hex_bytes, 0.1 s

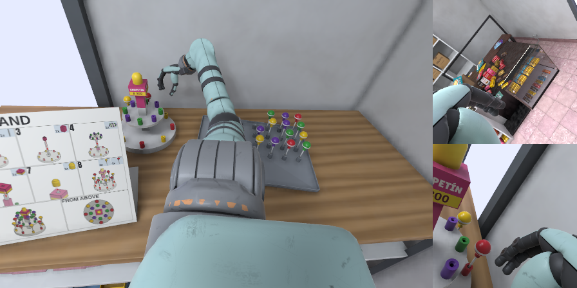R -148 420 708, -24 96 -12, -82 -13 56, 33, tips 12 16 105, 20 62 106, 5 62 106. L -404 106 -340, -1 100 0, 100 1 -9, 81, tips 13 10 103, 18 -89 104, 3 -90 105. Base. Head -85 44. Camera 562, 6 69 72, 100 -9 0

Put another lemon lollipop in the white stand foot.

7916F57C581A7D282195E800800800800800800800800800800800800800800800000800800800800800800800800800800800800800800
